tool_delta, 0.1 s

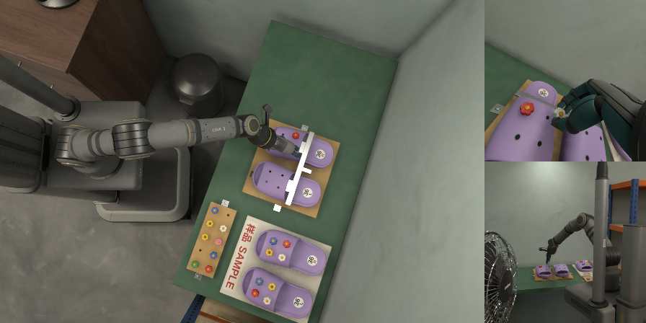R 154 1117 221, 27 95 12, 81 -16 -57, 17, tips 13 23 104, 18 52 106, 3 53 105. Base. Camera 1236, 0 99 15, 100 0 0

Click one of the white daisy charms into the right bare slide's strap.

R502501518499501500485t501511497i499492498m500496499
